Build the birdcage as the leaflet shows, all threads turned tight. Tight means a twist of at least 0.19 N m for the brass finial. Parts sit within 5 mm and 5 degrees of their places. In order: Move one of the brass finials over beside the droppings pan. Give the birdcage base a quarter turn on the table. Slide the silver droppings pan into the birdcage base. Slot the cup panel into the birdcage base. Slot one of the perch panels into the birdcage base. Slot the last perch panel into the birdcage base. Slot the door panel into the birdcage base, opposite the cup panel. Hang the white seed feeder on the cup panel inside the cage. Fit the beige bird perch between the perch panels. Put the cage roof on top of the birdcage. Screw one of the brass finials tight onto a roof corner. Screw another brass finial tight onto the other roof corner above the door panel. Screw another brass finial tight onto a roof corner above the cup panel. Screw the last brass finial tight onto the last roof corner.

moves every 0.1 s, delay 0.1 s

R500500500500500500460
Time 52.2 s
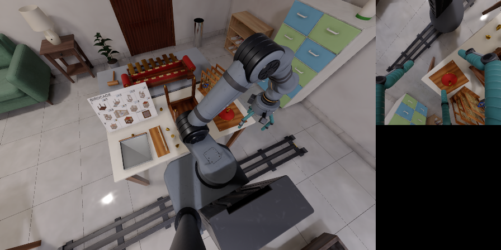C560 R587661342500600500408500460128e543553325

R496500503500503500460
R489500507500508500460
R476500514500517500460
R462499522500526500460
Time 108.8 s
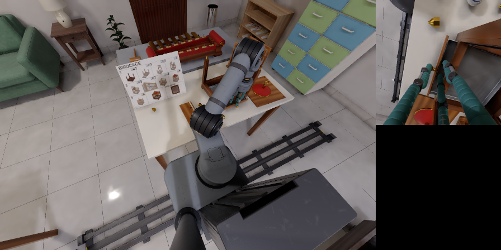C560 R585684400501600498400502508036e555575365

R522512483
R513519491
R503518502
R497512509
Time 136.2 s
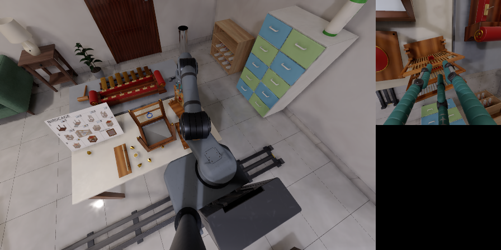C560 R485702450486597522412478542035e499603382

hold
R500502500
R500505499
R501509497
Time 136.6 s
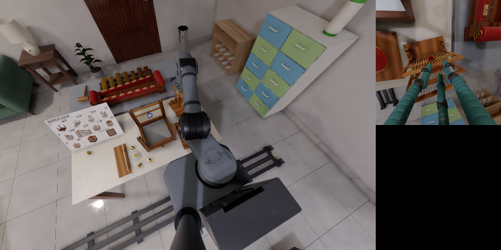C560 R485702450486596522412477542035e499603382

R502512496
R502516498
R501518500
R499518501
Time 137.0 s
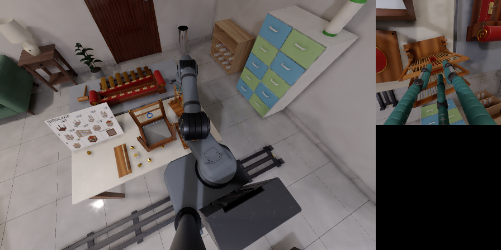C560 R486708449486596522412477541035e500606382

R498516503
R498512503
R500508502
hold
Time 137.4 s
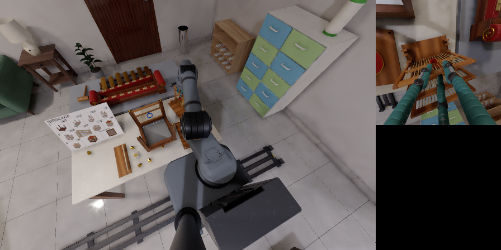C560 R486715450486597522412478542035e500613383

hold
R500500500500500500465
hold
hold
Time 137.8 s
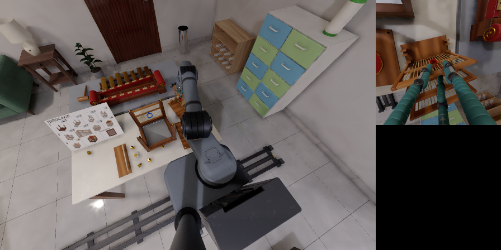C560 R485715450486596522412477541034e500614383

hold
hold
hold
hold
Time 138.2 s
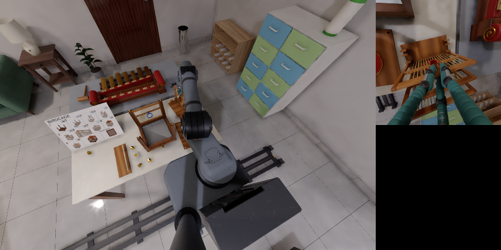C560 R485715450486596522412477541015e500614383

hold
hold
hold
R499494500
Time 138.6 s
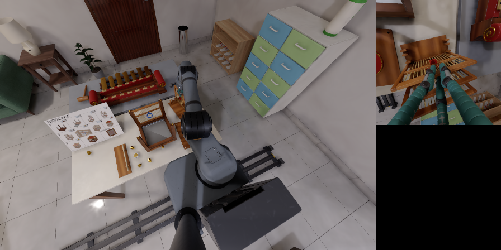C560 R485715450486596522412477541014e500614383

R500487500
R501476499
R501467497
R504456493
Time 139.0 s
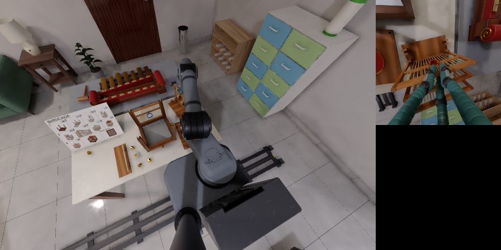C560 R486710450486596522412477541013e500609383

R508450488
R512445484
R514441481
R514439479
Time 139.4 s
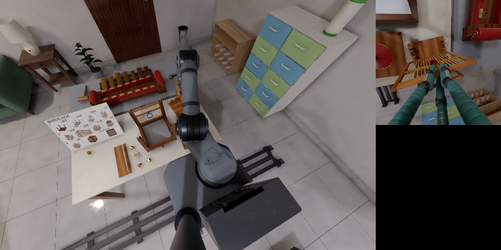C560 R489690445486596523412477541013e501589378

R514440479499499500500
R514442479
R512444479499498500500
R505452478499494500500
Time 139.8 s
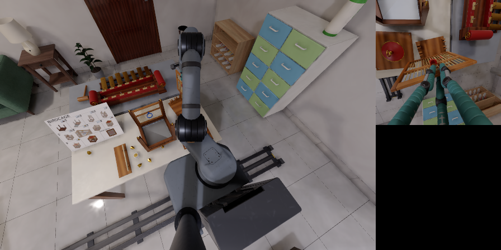C560 R494664436485596523412477541013e504568366

R497462478499488500500
R486476477499481500500
R477488477499475500500
R470495477499471500500
